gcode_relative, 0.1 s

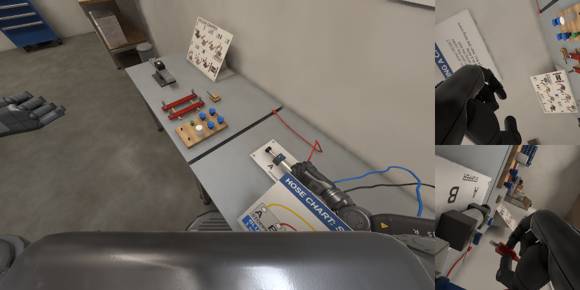R 319 -346 114, 90 -31 -31, 32 95 0, 2, tips 18 34 105, 18 58 108, 6 45 63, -10 43 55, -22 42 50. L 372 449 368, 96 -2 -27, 0 100 -5, 16, tips 17 -26 106, 17 -69 108, 6 -44 74, -10 -40 66, -21 -39 60. Base. Head 0 56. Camera 65 0 640, 55 0 -83, 0 -100 0

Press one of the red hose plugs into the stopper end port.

T1 G91 G1 X0.0 Y0.0 Z0.0 A0.0 B0.0 C0.0 S0.0
T2 G91 G1 X0.0 Y0.0 Z0.0 A0.0 B0.0 C0.0 S15.6
